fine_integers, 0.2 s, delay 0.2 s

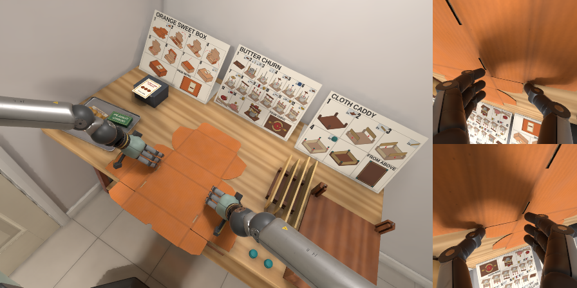R 594 -86 31, 48 36 -80, -22 93 29, 69, tips 0 -45 145, 23 42 147, 0 42 147, -23 42 147. L 594 248 31, 48 -35 -80, 21 94 -28, 69, tips 0 44 145, 23 -43 147, 0 -43 147, -23 -43 147. Base. Camera 210 -106 828, 59 17 -79, 50 -85 19
59443,-8557,3080,-1795,25569,4596,6937,0,-4464,14504,2303,4243,14653,0,4243,14653,-2303,4244,14653,59389,24770,3064,1783,25579,-4489,6910,0,4420,14536,2303,-4259,14664,0,-4260,14664,-2303,-4260,14665,0,0,0

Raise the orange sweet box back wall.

56512,-8296,2838,-1757,25656,4692,7005,0,-4473,14515,2303,4279,14654,0,4280,14654,-2303,4280,14654,56547,24946,2770,1744,25670,-4580,7128,0,4614,14438,2303,-4296,14666,0,-4297,14666,-2303,-4296,14666,12,7,0
